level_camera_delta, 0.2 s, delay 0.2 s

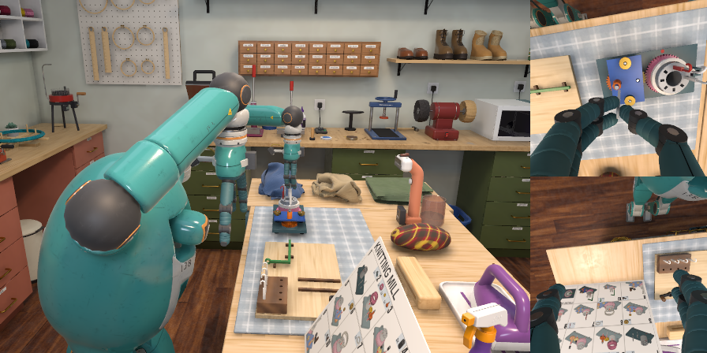R -59 322 741, 0 100 0, 9 0 100, 126, tips 0 -75 146, 12 74 147, -12 74 147. L 97 475 1409, 2 100 -2, 23 1 97, 0, tips 0 9 145, 12 -7 147, -12 -8 146. Base. Camera 1540, 0 30 95, 100 -1 0

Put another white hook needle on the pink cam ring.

R500500500 L513498595500419500500t500498499i500502499m500501499 B500500500
